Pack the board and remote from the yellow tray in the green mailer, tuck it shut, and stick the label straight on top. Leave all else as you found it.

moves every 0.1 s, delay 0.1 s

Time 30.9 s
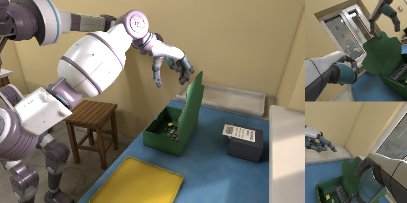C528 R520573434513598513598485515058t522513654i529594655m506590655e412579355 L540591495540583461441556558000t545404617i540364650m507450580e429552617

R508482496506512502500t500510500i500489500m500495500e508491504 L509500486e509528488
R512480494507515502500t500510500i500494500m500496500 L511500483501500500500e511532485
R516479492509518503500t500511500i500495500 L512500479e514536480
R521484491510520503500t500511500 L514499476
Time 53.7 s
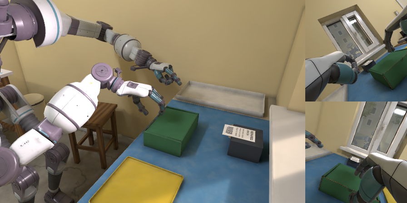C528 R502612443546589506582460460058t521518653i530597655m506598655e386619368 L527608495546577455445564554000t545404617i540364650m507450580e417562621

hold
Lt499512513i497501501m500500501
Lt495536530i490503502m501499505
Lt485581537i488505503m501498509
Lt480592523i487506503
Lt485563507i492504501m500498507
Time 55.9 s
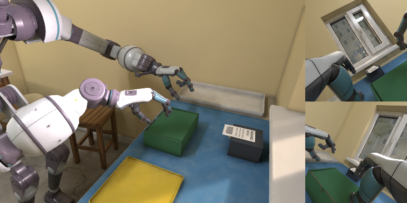C528 R506604418556581517582443505058t521518653i530597655m506597655e368597330 L540602467555573459437568538038t522481653i522401655m508445593e434594594

R505490466496482493500 L514495462497492499500t500491500i501511500
R504490469496485494500 L515498463497493499500t500492500i500506500
R503493476497488496500 L518502466496493498500t500498500i501506500e509534449
R502494482499491497500 L520506467496493498500t500497500i500504500
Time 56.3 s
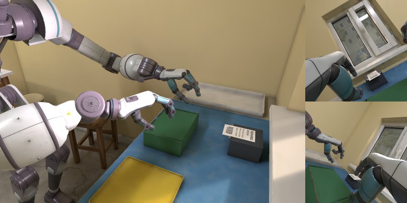C528 R508600405558577525572437527058t521518653i530597655m506597655e363579317 L546600451559571461435570528022t521471653i522411655m508445593e439609574

R501497489500494499500 L522511469497492499500t500496499i501508499m500500499
R501499494500497500500 L523514469497492499500t500499500i500501500m500501500
L524515470497492499500t500499500
R500500500500500500500 L524516470497493499500t500501500e499522447
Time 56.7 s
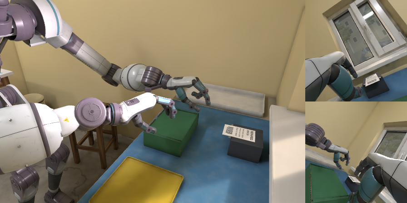C528 R508599401558576528569435533058t521518653i530597655m506597655e363572314 L556605438564568464433572518017t522469653i523416655m508446593e441621551

L522514473497493499500e499517451
L519514477497493499500e497514456
L515511482498495498500
L511508488499496499500
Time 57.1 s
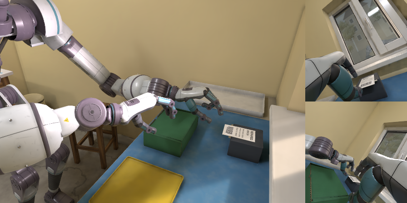C528 R508599402558576528569436533058t521518653i530597655m506597655e363572314 L565610427567567467432573509018t522469653i523415655m508446593e441626533

L506505494
hold
hold
hold
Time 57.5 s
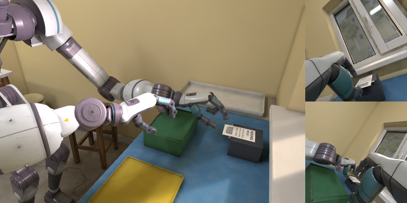C528 R508599402558576528569435533058t521518653i530597655m506597655e363572314 L567612425568566469432573507018t522469653i523415655m508446593e441627530

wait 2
L502503500
L504507499
L507511498500500502500
L509513497
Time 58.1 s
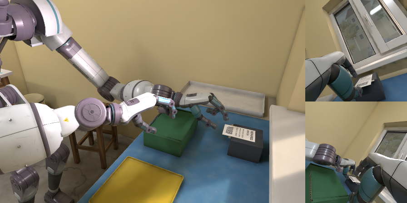C528 R508599402558576528569435533058t521518653i530597655m506597655e363572314 L568614424568566469432573507018t522469653i523415655m508446593e441627529

L511511496501500502500
L511509495t500499501i500503500
L511503495t500496500i501506500
L509502496t500495500i501506500
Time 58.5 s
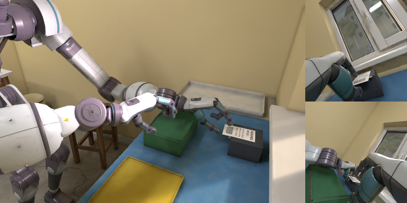C528 R508599402558576528569436533058t521518653i530597655m506597655e363572314 L572618423566568469430571507017t522469653i523416655m508446593e443626525

L507499497t500494500i501506500m500499500
Li500506500
L501500499t500496500i500506500
Lt499495500i500506500
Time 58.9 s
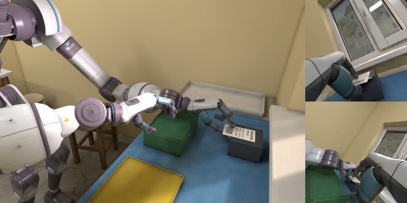C528 R508599402558576528569435533058t521518653i530597655m506597655e363572314 L575618421566568469430571507009t522463653i524423655m508446593e444626524

Lt500495500i501506500
Lt500495500i501506500
Lt500495500i501507500
Lt500495500
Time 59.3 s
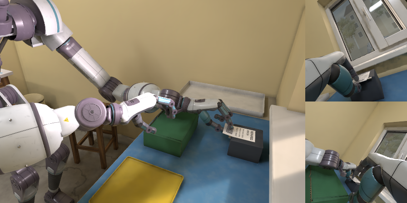C528 R508599402558576528569435533058t521518653i530597655m506597655e363572314 L575618421566568469430571507000t522457653i525431656m508445593e444626524

Lt500494499i500501499
Lt500493499i500501499
Lt500496499i501507498
L501501500t500495498i502512497m500500497
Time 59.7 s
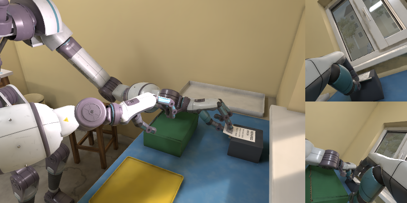C528 R508599402558576528569435533058t521518653i530597655m506597655e363572314 L574617421566568469430571507000t522453653i524430656m508445593e444626524

Lt500493497i502516495m500501496
L501498500i502514496e503497502
L500495500i502512496m500500496e505496503
L499487501m500500496e506495504
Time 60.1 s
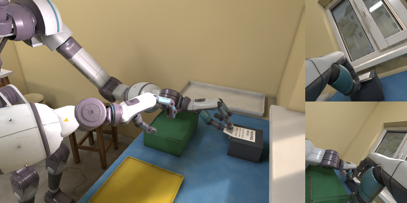C528 R508599401558576528569435533058t521518653i530597655m506597655e363572314 L575617421567568469430571507000t522453653i525434656m508446589e445625524

L496479501500500500500m500500496e506495505
L490466503499500498500t501491498i501507498m500500496e505494508
L486460505498500497500t501493499i500501500m500500496e503495511
L478460507498501496500t501496499i500499500m500500496
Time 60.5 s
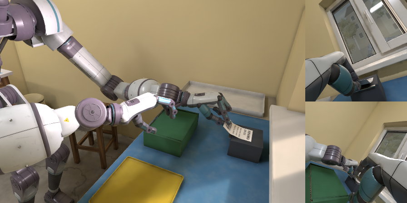C528 R508599402558576528569435533058t521518653i530597655m506597655e363572314 L573606422568567469432573506000t521454653i526439654m508446584e446623527

L469465509498501496500t501496499m500499498
L460474513498501495500t501496498i500503499m500499500
R500499500 L453483516498501495500t501493498e475515524
L448493517497500495500t501492498i500503499m500500499e469518526
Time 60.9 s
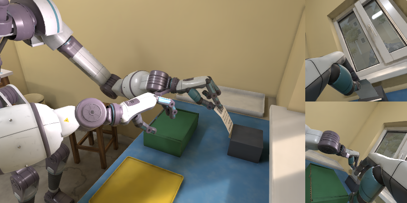C528 R508599402558576528569435533058t521518653i530597655m506597655e363572314 L559593426571561466436577505000t521454653i525438654m508445581e440627535

L447498517497500495500t502491498i501504499m500500498
L447502517498500495500t502491497i501505498
R501500501 L448504516498501495500t502491497i501506498e457518522
R504500503 L453509514498501495500t501490497i501509497m500499499e457516520
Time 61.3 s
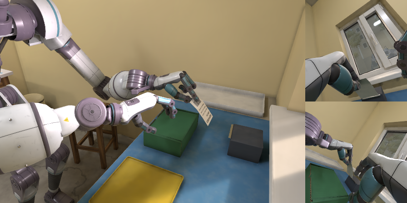C528 R508599402558576528569435533058t521518653i530597655m506597655e363572314 L537592433575555464442581503000t521452653i525436655m508445580e424634545

R507500507 L461513513498500496500t502491498e459514517
R511501510 L473518510
R514501512 L483522506499500499500
R515501513 L489524504
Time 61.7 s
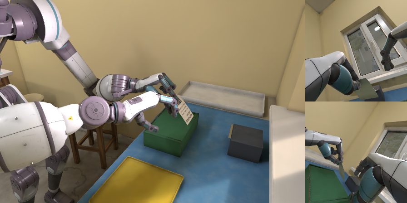C528 R511599405558576528569436533058t521518653i530597655m506597655e368573317 L522597438577551462446584501000t521452653i525437655m508444579e410639551

R515500514 L491523504t502494498i501506498
R515500514 L492520504t500498499i500502499
R515500514 L492518504t500501500i500499500e483504504
R515500513499500500500 L493515504e486502505
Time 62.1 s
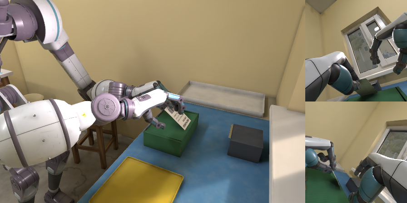C528 R518599410558577528569436533058t521518653i530597655m506597655e375575321 L519606439577550462446584501000t521454653i525438654m508444579e401642552

R513500512 L494512503i499497501
R510500509 L495509503t501500500
R506501505 L496506502t500502499i499494501
R503500502 L498502501t500507500i498489501m500501504
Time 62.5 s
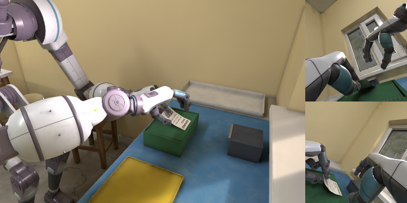C528 R523600415558577528569436533058t521518653i530597655m506597655e380576324 L516611441577550462446584501000t521454653i525436655m508444579e397642553

Lt500511500i498488500m500500507
Lt501510500i499489500m500500507
Lt501507500m500500507
Li500498499m500502505
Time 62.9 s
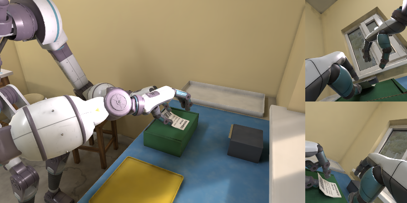C528 R523599415558577528569436533058t521518653i530597655m506597655e380576325 L516611441577550462446584501010t521465653i524426655m508444586e396642553

Lm500501505
Lt500500499m500501504
R503502506 L500500499500499500500t500499500
R508504515e511506509 Lt500498500m500500501
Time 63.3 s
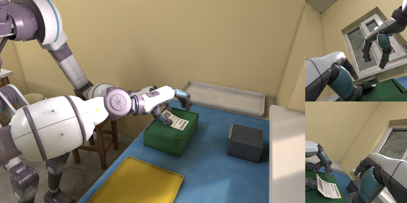C528 R523599415558577528569436533058t521518653i530597655m506597655e380576325 L516611441577550462446584501011t522467653i524425655m509446592e396642553

R513507525e518511517 L500501499500499500500t500498500
R517508532e522516523 L501500500500499500500t500497500
R517509536e523519527 L500500500
R517510534e521519528 Lt499498500
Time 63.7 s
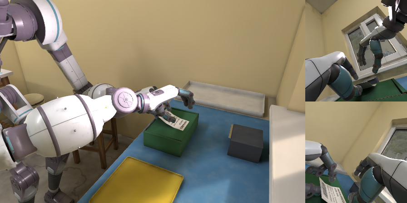C528 R529602426558577528569436533058t521518653i530597655m506597655e390582334 L516611440578550463446584500008t522464653i524425655m509446593e396643551

R513511526e515517524
R508512518e508515517
R503513509e502513510 Lt500499501
R501512503 Lt500499501
